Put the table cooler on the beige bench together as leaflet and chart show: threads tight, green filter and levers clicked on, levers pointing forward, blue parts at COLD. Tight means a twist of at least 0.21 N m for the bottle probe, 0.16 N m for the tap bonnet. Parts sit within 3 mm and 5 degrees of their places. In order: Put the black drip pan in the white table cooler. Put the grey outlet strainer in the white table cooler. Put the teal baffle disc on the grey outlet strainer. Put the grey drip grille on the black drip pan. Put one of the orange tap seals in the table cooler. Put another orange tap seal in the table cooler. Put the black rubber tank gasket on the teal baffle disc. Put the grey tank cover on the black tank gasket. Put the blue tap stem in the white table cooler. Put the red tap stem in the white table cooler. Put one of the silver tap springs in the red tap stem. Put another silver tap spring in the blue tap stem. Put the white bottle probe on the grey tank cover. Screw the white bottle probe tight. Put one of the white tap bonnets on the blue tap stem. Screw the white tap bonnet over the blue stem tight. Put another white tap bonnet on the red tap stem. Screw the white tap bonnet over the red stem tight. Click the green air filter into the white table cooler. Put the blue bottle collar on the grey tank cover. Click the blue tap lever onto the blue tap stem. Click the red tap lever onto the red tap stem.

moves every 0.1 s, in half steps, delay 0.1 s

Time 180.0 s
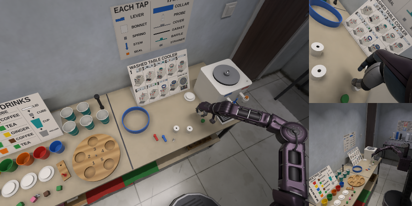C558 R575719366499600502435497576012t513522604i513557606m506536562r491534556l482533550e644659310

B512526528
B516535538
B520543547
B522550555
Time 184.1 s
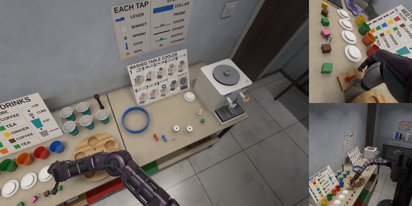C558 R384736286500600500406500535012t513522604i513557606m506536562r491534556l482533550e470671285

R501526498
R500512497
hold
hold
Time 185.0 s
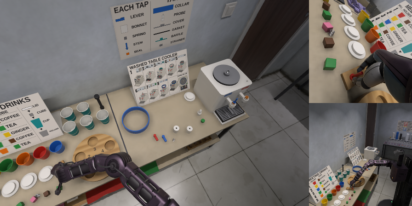C558 R384742286500600500406500535005t513526604i513552606m506536562r491534556l482533550e469675285

Rt500504500i500494500
Rt500504500i501494500
Rt500505500i501494499
Rt500503499i501495498
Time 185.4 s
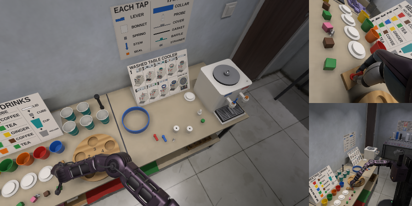C558 R384742286500600500406500535000t513529605i514547606m506536562r491534556l482533550e469675285

Rt501508497i501491496m500500498r500500498l501500499
Rt501510496i501491496m500500497l501500498
Rt501511497i501491497r500500497
Rt501510497m500500497l501500498
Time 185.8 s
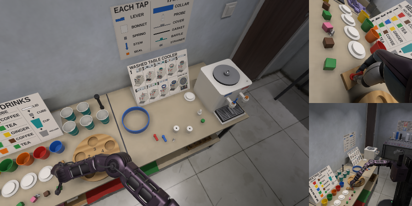C558 R384742286500600500406500535000t512530604i514545605m506536560r491534554l482533548e469675285

Ri502490497m500500497r500500498l501500498
Rr500500498
Rm500500497r500500498l500500498
R501498498
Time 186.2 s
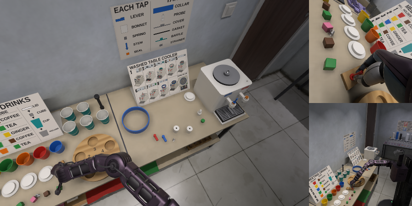C558 R384742286500600500406500535000t512530604i514546606m506536557r492533551l483533546e469675285

R501486498m500500497r500500498l500500498
R503468500
R515444504
R533426513t502509497m500501499r500501498l500501499
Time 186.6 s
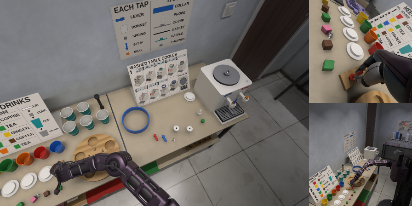C558 R384738286500600500406500535000t512530604i514546606m506536554r492533549l482533544e469674285

R559412525e563432546
R580408534500498500500e581428552
R591406539e594434552
R592408540498498499500e599446545
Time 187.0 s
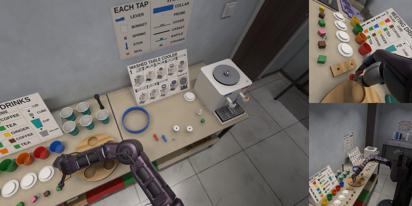C558 R397721292499600501406499534000t513530604i514546606m506537553r492534548l482534543e481661294

R592408540500496497500e600452536
R592408540
R592406540
R594406542498498499500
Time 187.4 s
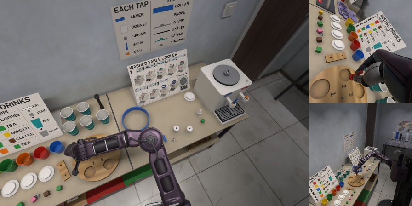C558 R415702301499600501406499533000t513530604i514546606m506537553r492534548l482534543e501651302

R594408539
R588414537
R557444524501498498500e553488500
R524476508
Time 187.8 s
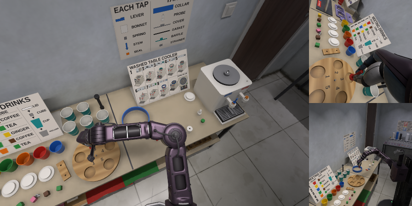C558 R433685309499600500405499532000t513530604i514546606m506537553r492534548l482534543e521648305

hold
hold
hold
B499498498
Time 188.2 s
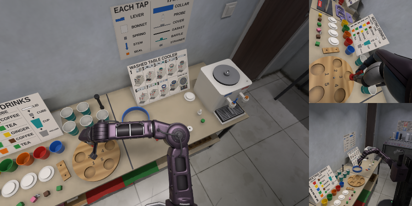C558 R434683309500600500405500532000t513530604i514546606m506537553r492534548l482534543e523647304

B496492494
B492484488
B489476481
B485468474
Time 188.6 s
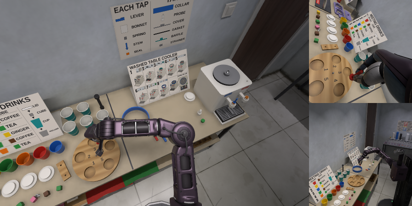C558 R442683314500600501406500534000t513530604i514546606m506537553r492534548l482534543e529647306

Rt503509497m500501500r500501499l500501500 B481461468
R501498498 B477454463
B475449459
B472446456
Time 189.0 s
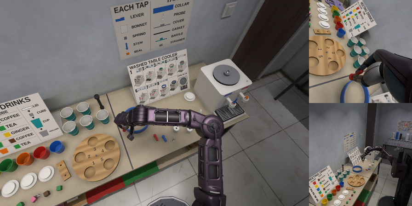C558 R473683330500600500410500544000t514530604i514546606m506538553r492535547l482535543e557647313

Rt501509497r500501500 B471444454
B470441452
B470441452
B470442453
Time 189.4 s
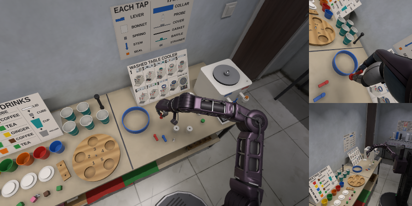C558 R520683348500600500417500556000t515530604i514546606m506538553r492536547l482535543e599647318

B471443454
B473446456
B475450460
B477456464
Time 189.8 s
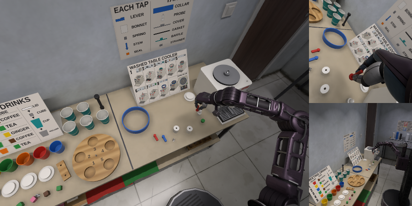C558 R567683358500600500426500567000t515530604i514546606m506538553r492536547l482535543e642647317

B481462469
B485468474
B489476481
B492484487
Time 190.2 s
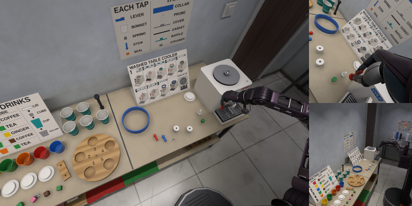C558 R598683360500600500432500574000t515530604i514546606m506538553r492536547l482535543e671646313

Rt500509497 B496493494
hold
hold
hold
